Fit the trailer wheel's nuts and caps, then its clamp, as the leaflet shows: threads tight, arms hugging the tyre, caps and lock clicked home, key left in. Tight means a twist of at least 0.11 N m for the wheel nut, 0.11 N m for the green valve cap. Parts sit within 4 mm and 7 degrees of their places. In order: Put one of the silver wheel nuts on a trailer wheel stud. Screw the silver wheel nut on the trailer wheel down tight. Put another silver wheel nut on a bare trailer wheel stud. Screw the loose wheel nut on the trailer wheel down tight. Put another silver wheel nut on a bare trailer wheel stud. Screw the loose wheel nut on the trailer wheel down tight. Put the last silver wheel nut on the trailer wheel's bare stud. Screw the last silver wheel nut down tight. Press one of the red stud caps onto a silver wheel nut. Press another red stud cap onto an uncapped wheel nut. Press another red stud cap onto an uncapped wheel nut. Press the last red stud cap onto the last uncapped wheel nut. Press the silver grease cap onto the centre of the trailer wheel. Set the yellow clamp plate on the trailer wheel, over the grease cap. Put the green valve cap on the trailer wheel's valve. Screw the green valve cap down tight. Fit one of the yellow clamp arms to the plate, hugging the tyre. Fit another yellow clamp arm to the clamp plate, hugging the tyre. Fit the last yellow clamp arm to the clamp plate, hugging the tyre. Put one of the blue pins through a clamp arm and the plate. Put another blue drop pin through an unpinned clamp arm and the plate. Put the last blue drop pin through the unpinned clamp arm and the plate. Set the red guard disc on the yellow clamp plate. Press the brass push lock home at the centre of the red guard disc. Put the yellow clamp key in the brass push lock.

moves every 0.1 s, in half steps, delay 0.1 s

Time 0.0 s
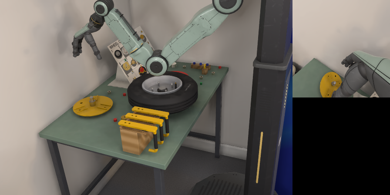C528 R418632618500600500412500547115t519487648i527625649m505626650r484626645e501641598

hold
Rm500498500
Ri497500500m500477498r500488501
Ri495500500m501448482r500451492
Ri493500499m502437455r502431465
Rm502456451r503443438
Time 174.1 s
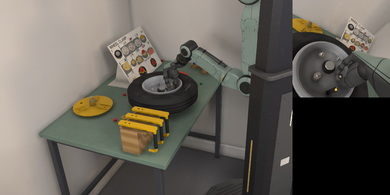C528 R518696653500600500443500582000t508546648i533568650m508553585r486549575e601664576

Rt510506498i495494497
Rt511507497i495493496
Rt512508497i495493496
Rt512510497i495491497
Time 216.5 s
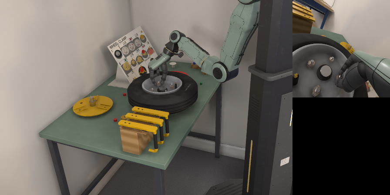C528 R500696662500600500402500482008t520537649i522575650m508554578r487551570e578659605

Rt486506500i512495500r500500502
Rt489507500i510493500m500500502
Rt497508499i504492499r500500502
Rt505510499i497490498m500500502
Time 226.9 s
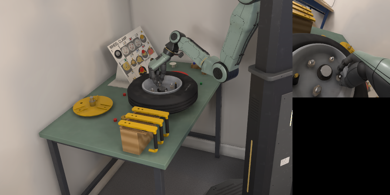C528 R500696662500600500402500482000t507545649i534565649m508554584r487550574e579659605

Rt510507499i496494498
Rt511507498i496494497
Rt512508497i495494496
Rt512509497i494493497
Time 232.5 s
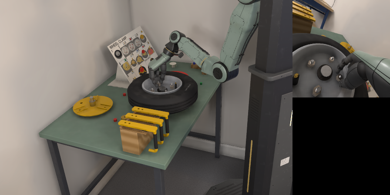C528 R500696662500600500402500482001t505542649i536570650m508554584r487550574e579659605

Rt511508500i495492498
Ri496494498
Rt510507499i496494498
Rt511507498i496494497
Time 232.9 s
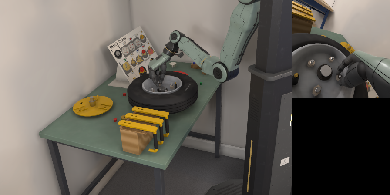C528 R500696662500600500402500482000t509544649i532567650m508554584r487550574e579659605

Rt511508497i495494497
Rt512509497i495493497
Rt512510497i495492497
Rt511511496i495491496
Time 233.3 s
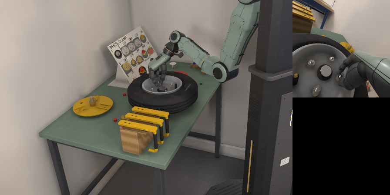C528 R500696662500600500402500482002t513541649i528570650m508554584r487550574e579659605

Rt511512496
Rt505500500i497501500
Rt503498500i499503500
Rt501496500i499505500
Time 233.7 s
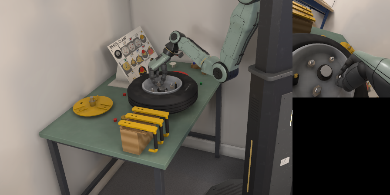C528 R500696662500600500402500482006t521539649i521574650m508554584r487550574e579659605

Rt499497500i501503500
Rt493499500i507501500
Rt487503500i512497500
Rt485507500i513494500
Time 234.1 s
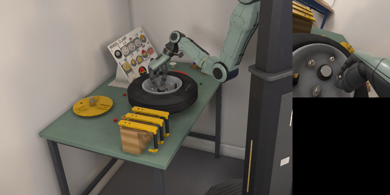C528 R500696662500600500402500482010t517536649i526577650m508554584r487550574e579659605

Rt491508499i508493499
Rt499509499i501492499
Rt507511499i496490498
Rt509511498i494489497
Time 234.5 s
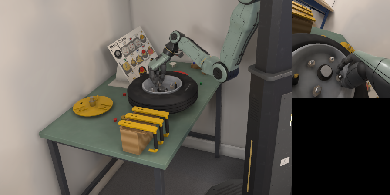C528 R500696662500600500402500482000t506544649i535567649m508554584r487550574e579659605

Rt510507499i496494498
Rt510506499i496494498
Rt511507499i496494498
Rt511508498i495494497
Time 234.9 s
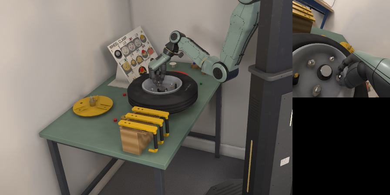C528 R500696662500600500402500482000t509544649i532567650m508554584r487550574e579659605

Rt512508497i495494497
Rt512509496i495493496
Rt511511496i495491496
Rt510512497
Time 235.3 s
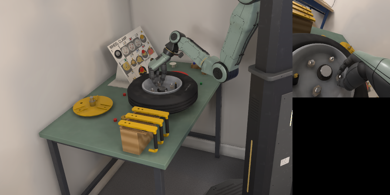C528 R500696662500600500402500482004t515540649i525571650m508554584r487550574e579659605

Rt509512497i499490497
Rt504499500i499502501
Rt502496499i499505500
hold
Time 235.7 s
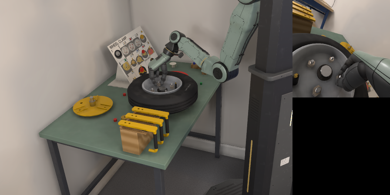C528 R500696662500600500402500482007t521538649i521574651m508554584r487550574e579659605

Rt495498500i504502500
Rt489501500i510499500
Rt485506500i514495500
Rt488508500i511493500
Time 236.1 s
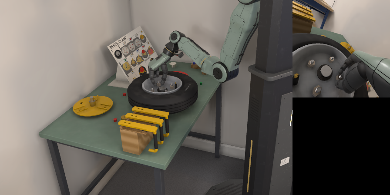C528 R500696662500600500402500482009t513537649i529576650m508554584r487550574e579659605

Rt496508500i504492499
Rt504510499i497490498
Rt509511499i494489497
Rt510508499i495493498
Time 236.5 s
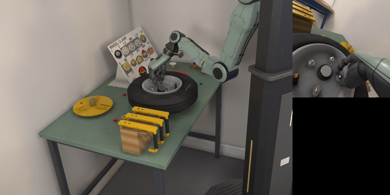C528 R500696662500600500402500482000t506544649i535567649m508554584r487550574e579659605

Rt510507499
Rt510507499i496494498
Rt511507498i496494497
Rt512508497i495494497
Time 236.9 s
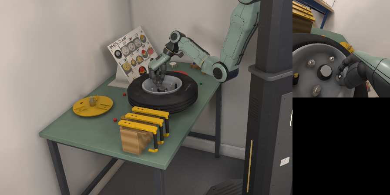C528 R500696662500600500402500482000t509543649i532567650m508554584r487550574e579659605

Rt512509497i494493497
Rt512510497i495492497
Rt511511496i496491496
Rt510513496
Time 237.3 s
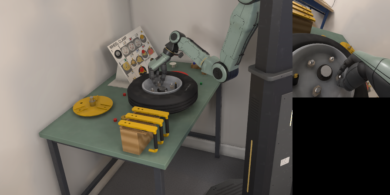C528 R500696662500600500402500482004t516539649i525571650m508554584r487550574e579659605

Rt504500500i497501500
Rt502497500i498504500
Rt501496500i499505500
Rt498497500i502503500
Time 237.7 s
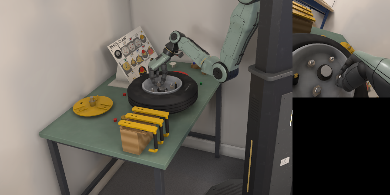C528 R500696662500600500402500482007t521538649i521574650m508554584r487550574e579659605

Rt491500500i508500500
Rt486504500i513496500
Rt486508500i513493500
Rt493508499i507493499
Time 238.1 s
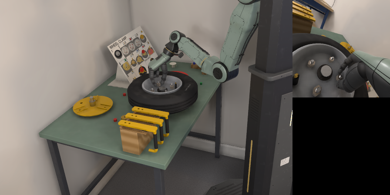C528 R500696662500600500402500482009t513537649i529576650m508554584r487550574e579659605

Rt501509499i499491499
Rt508511499i495489498
Rt509511498i494489497
Rt510507499i496494498
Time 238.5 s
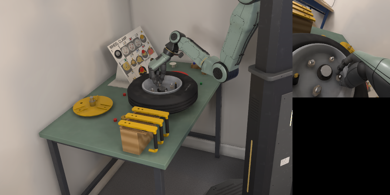C528 R500696662500600500402500482000t507545649i534565650m508554584r487550574e579659605

R499502498t510506499
Rt511507498i496495497
Rt512508498i495494497
Rt512508497i494494496
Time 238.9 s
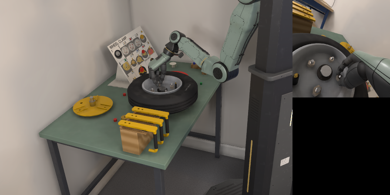C528 R500696662500600500402500482000t509543649i532567650m508554584r487550574e579659605

R500500500t512509497i494493497
Rt512511497i495491497
hold
Rt508513496
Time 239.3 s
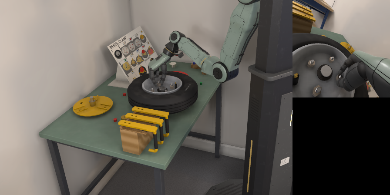C528 R500696662500600500402500482004t516540649i523572650m508554584r487550574e579659605

Rt503499499i499502499
Rt502496499i499505499
Rt500496500
Rt494498500i505502500
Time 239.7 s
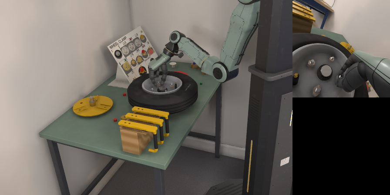C528 R500696662500600500402500482008t521538649i521575650m508554584r487550574e579659605

Rt488502500i511498500
Rt485506500i514494501
Rt490508500i510492500
Rt498509499i503492499
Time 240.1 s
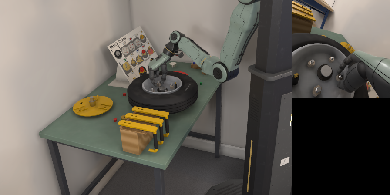C528 R500696662500600500402500482007t509538649i532575650m508554584r487550574e579659605

Rt506510499i496490498
Rt509511499i494489497
Rt510507499i495493498
Rt510507499i496494498
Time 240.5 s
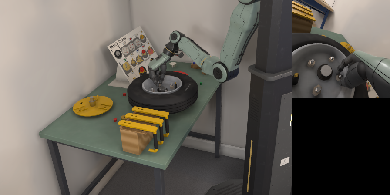C528 R500696662500600500402500482000t507545649i534566650m508554584r487550574e579659605

Rt511507499i496494498
Rt511508498i496494497
Rt512508497i495494496
Ri494493496
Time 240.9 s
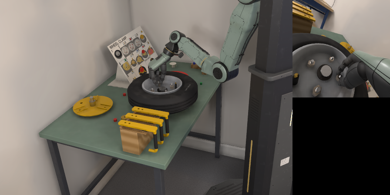C528 R500696662500600500402500482000t510543649i531568650m508554584r487550574e579659605

Rt512510497i495492497
Ri496490497
Rt509512496
Rt504500499i498501500
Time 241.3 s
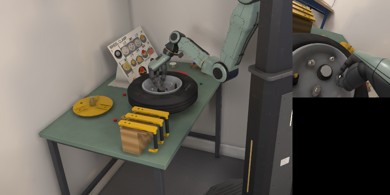C528 R500696662500600500402500482004t518540649i523572650m508554584r487550574e579659605

Rt502497500i499504500
Rt501496500i499505500
Rt497497500i503503500
Rt490500500i509500500
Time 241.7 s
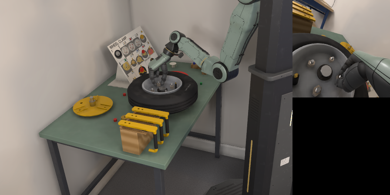C528 R500696662500600500402500482009t522537649i521576650m508554584r487550574e579659605

Rt485505500i513495500
Rt486508500i512493500
Rt495508499i506492499
Rt503510499i498491498
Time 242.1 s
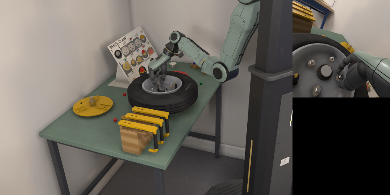C528 R500696662500600500402500482005t507540649i535573651m508554584r487550574e579659605

Rt509511498i495489497
Rt511508499i495492498
Ri496494498
Rt510507499i496494498
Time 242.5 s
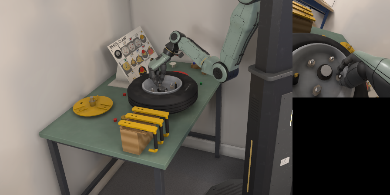C528 R500696662500600500402500482000t508545649i533566650m508554584r487550574e579659605

Rt510507498i495494497
Rt511508498i495494497
Rt512509497i495493497
Rt512510497i495492497
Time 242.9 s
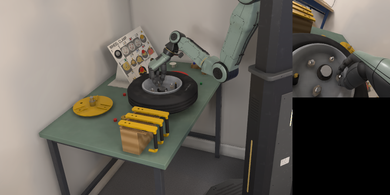C528 R500696662500600500402500482001t511542649i529569650m508554584r487550574e579659605

Rt511511496i495491496
Rt510512496
Rt505500500i498501500
Rt503498500i499503500
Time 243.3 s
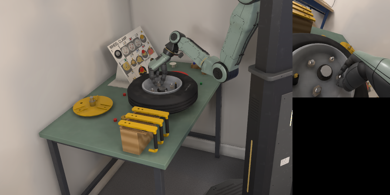C528 R500696662500600500402500482005t520539649i521573650m508554584r487550574e579659605

Rt501496500i499505500
Rt499497500i501503500
Rt493499500i507501500
Rt487503500i513497500
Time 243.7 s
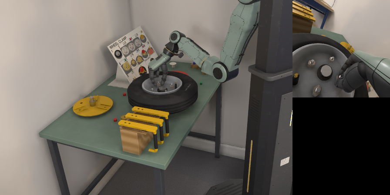C528 R500696662500600500402500482011t521536649i522577650m508554584r487550574e579659605

Rt485507500i513493500
Rt491508499i508493499
Rt500509499i501492499
Rt507511499i496490498
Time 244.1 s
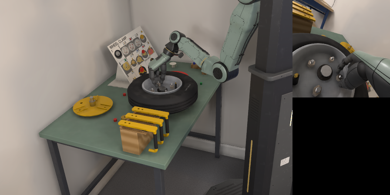C528 R500696662500600500402500482000t505543649i536570650m508554584r487550574e579659605

Rt509511498i494489497
Rt510507499i496494498
Ri496494498
Rt511507499i496494498
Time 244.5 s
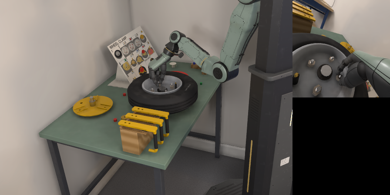C528 R500696662500600500402500482000t508544649i533566650m508554584r487550574e579659605

Rt511508498i495494497
Rt512508497i495494496
Rt512509496i494493496
Rt512510497i495491497
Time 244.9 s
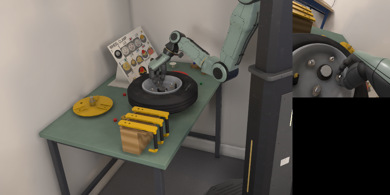C528 R500696662500600500402500482002t513541649i528570650m508554584r487550574e579659605

Rt510512496i496490497
Rt508513496
Rt503499500i498502500
Rt502496500i499504500
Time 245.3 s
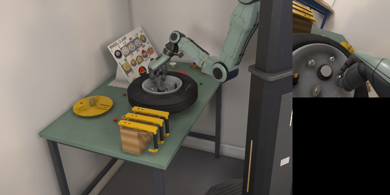C528 R500696662500600500402500482005t521539649i521573650m508554584r487550574e579659605

Rt501496500i500505500
R500502500t495498500i504503500
Rt488501500i510499500
Rt485506500i513494500
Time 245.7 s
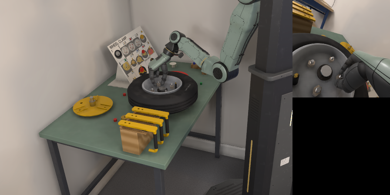C528 R500696662500600500402500482011t520536649i522577650m508554584r487550574e579659605

Rt488508500i511493500
Rt496509499i504492499
Rt505510499i498491498
Rt509511498i494489497
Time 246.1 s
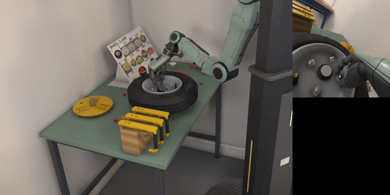C528 R500696662500600500402500482000t505544649i536568650m508554584r487550574e579659605

Rt511507499i495493498
hold
Rt510506499i496494498
Rt511507498i496494497
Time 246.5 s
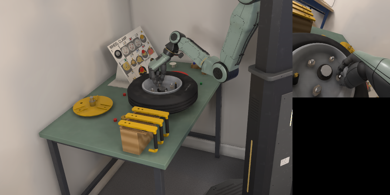C528 R500696662500600500402500482000t509544649i532567650m508554584r487550574e579659605

Rt512508498i495494497
Rt512509497i495493496
Rt512510497i495492497
Rt511511496i495491496
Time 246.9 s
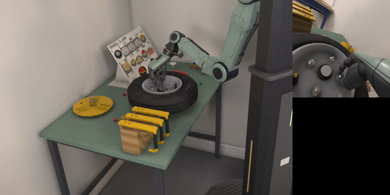C528 R500696662500600500402500482003t514540649i526571650m508554584r487550574e579659605

Rt510512496
Rt505500499i498501500
Rt502497499i499503500
Rt501496500i499505500
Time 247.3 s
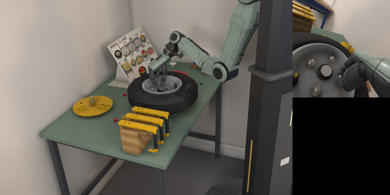C528 R500696662500600500402500482006t522538649i521574650m508554584r487550574e579659605

Rt497497500i502503500
Rt491500500i508501500
Rt486504500i513496500
Rt486508500i513493500
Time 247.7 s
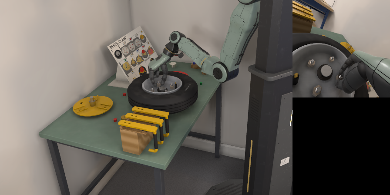C528 R500696662500600500402500482011t518536649i524577650m508554584r487550574e579659605

Rt493508500i507492500
Rt501509500i499491499
Rt508511499i495489497
Rt509511499i494490497
